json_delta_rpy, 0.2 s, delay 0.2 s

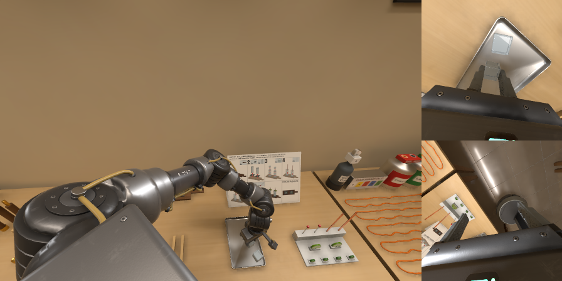R 505 -395 383, 0 0 -100, -86 -50 0, 110. L 474 128 38, 0 0 -100, -93 37 0, 31. Base. Head 41 37. Camera 116 57 855, 60 53 -60, 66 -75 0

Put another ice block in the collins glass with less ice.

{"left": {"position": {"x": -0.3, "y": 3.4, "z": 27.0}, "rotation": {"roll": 0.0, "pitch": 0.0, "yaw": 1.0}, "grip": 0.23}}
